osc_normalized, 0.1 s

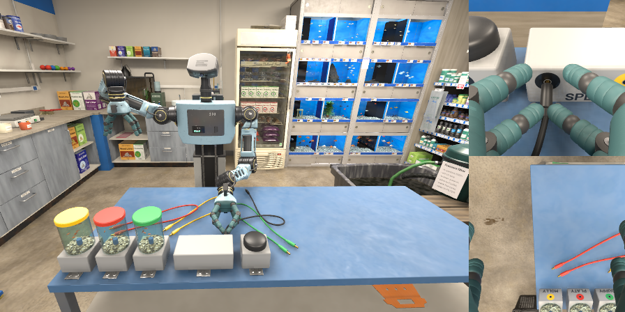R 336 -346 1165, 0 0 -100, 0 100 0, 112, tips 19 -66 131, 19 66 131, -19 66 131, -19 -66 131. L 676 99 919, 95 -1 -32, -1 -100 -1, 23, tips 19 20 131, 19 -19 131, -19 -10 129, -19 8 128. Base. Camera 1286 94 1411, -93 5 -35, 5 100 1

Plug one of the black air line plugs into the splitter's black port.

[-0.003, 0.000, 0.001, 0.000, 0.000, 0.000, -1.00, 0.000, 0.000, 0.000, 0.000, 0.000, 0.000, 0.000, 0.000, 0.000, 0.000, 0.000, 0.000, 0.033, 0.003, -0.003, 0.000, 0.000, 0.000, 0.58, 0.000, 0.000, 0.000, 0.000, 0.000, 0.000, 0.000, 0.000, 0.000, 0.000, 0.000, 0.000, 0.000, 0.000, 0.000]
